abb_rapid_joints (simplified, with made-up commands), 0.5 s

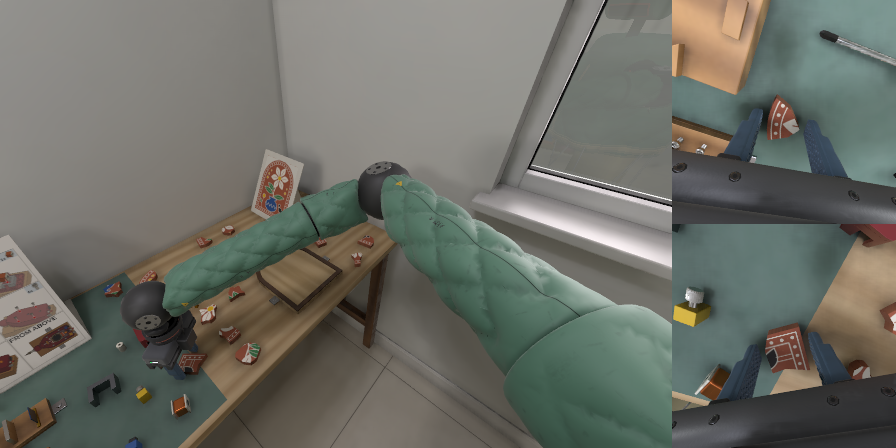R joints 84 -1 -108 102 -100 74 28, 518 278 782, 0 -1 -100, 98 -21 0, 54. L joints 80 123 -114 131 -109 62 -118, 247 668 782, 0 0 -100, -77 64 0, 48. Torso joints 656. Base. Camera 143 -6 1429, 78 -14 -61, -17 -99 1
T_ROB_R: MoveAbsJ [84.2,-1.2,-108.0,102.1,-99.9,73.9,27.8], v10, fine, tool0;
T_ROB_R: g_MoveTo 54.2;
T_ROB_L: MoveAbsJ [80.5,123.0,-114.1,131.1,-108.9,62.5,-118.0], v10, fine, tool0;
T_ROB_L: g_MoveTo 47.8;
Set_torso [655.9];
Set_base [0.0,0.0,0.0];

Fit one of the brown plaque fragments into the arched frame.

T_ROB_R: MoveAbsJ [84.1,-1.3,-108.2,102.0,-100.1,73.9,27.9], v10, fine, tool0;
T_ROB_R: g_MoveTo 14.2;
T_ROB_L: MoveAbsJ [80.4,122.8,-114.3,131.0,-108.9,62.4,-118.0], v10, fine, tool0;
T_ROB_L: g_MoveTo 7.8;
